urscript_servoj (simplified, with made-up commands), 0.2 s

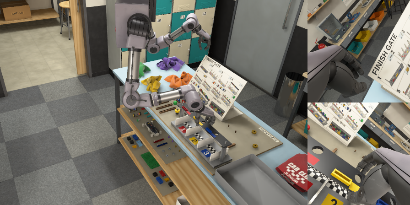R joints -10 25 114 39 -67 -23, 415 -316 157, 0 1 -100, 85 52 1, 50, tips 15 14 125, 23 79 126, 5 79 126, -14 79 122, -33 73 109. L joints 9 18 125 16 -96 10, 479 329 325, 0 0 -100, -100 0 0, 17, tips 15 -31 124, 22 -62 126, 5 -63 125, -11 -40 66, -27 -38 59. Torso joints 783. Base. Camera 106 -1659 1203, 2 82 -57, 100 1 4
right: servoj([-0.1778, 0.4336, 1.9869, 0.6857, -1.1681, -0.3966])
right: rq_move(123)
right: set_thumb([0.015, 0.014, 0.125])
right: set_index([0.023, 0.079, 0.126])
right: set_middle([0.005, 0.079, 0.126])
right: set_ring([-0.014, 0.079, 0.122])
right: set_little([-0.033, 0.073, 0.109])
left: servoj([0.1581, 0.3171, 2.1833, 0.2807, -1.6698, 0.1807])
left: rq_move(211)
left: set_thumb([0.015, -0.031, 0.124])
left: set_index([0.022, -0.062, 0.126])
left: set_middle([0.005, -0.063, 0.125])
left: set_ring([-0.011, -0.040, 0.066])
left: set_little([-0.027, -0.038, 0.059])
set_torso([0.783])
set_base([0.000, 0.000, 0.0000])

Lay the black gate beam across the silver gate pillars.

right: servoj([-0.1764, 0.4130, 1.9503, 0.6791, -1.1455, -0.4278])
right: rq_move(162)
right: set_thumb([0.018, 0.050, 0.115])
right: set_index([0.022, 0.059, 0.122])
right: set_middle([0.005, 0.067, 0.123])
right: set_ring([-0.014, 0.075, 0.121])
left: rq_move(209)
left: set_middle([0.005, -0.063, 0.126])
set_base([0.000, 0.000, 0.0001])
